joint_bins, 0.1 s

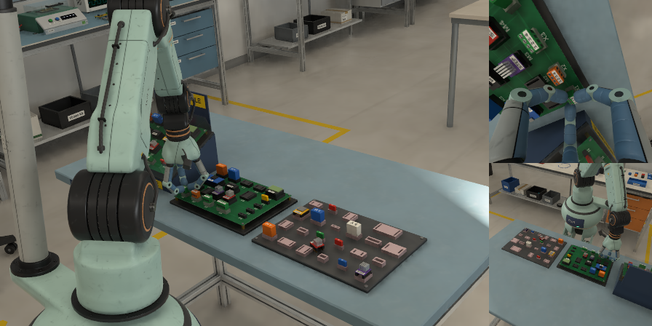R joints -39 34 104 -6 35 -76, 373 326 30, 1 3 -100, -50 86 2, 12, tips 0 -13 131, 12 7 132, -12 7 131. Torso joints 286. Base. Camera -464 -789 740, 62 66 -43, 69 -71 -9

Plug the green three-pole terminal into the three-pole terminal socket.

128 128 128 128 128 128 0 128 123 131 135 132 134 121 132 134 128 128 128 128
